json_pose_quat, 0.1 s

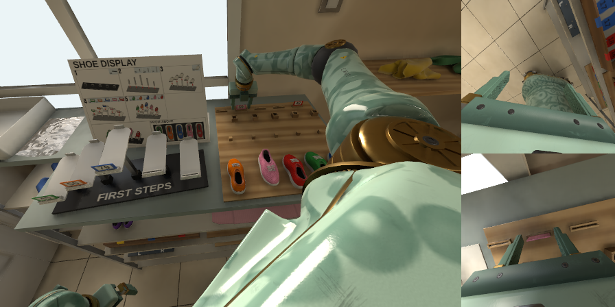R 545 -601 852, 20 -18 -96, -69 -73 0, 62. L 376 166 660, 0 0 -100, 0 -100 0, 110. Base. Head -50 49. Camera 146 -59 1300, 42 -50 -76, -76 -65 0
{"right": {"position": [0.545, -0.601, 0.852], "rotation": [0.049, 0.921, -0.365, 0.127], "gripper": 0.062}, "left": {"position": [0.376, 0.166, 0.660], "rotation": [0.000, -1.000, 0.000, 0.000], "gripper": 0.110}, "base": [0.000, 0.000, 0.000], "head": [-0.866, 0.857]}

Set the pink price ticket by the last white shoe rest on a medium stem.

{"right": {"position": [0.545, -0.602, 0.852]}, "left": {"position": [0.376, 0.167, 0.660]}}
